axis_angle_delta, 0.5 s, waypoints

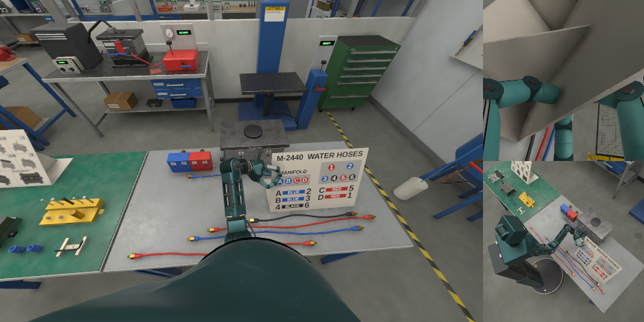R 518 -60 166, 6 -93 -37, -84 -25 48, 0, tips 0 -12 136, 6 3 136, -6 3 136. Base. Camera 104 17 767, 61 14 -78, 22 -98 0

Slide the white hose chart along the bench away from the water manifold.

position: 4.3 -14.5 0.0; rotation: 0.13 -0.72 0.68 0.3; gripper: 1.1; thumb: 0.0 1.7 -1.4; index: -2.1 -1.2 -2.3; middle: 2.2 -1.3 -2.4
base: 0.0 0.0 0.0
